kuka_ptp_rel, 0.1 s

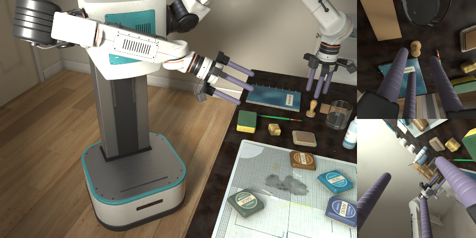R joints 114 18 68 117 10 42 -2, 566 223 198, 56 75 -36, -22 -28 -93, 98. L joints 153 30 -20 91 -2 -63 -140, 553 563 104, 0 0 -100, 69 -72 0, 50. Torso joints 569. Camera 1265 -350 665, -75 36 -56, 43 90 2

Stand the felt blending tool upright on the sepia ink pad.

R: PTP_REL {A1 0.00, A2 0.03, A3 0.01, A4 0.05, A5 -0.03, A6 0.03, A7 0.01}
L: PTP_REL {A1 -0.63, A2 0.24, A3 0.12, A4 0.26, A5 -0.51, A6 1.07, A7 -0.18}
L: GRIP(38.1)
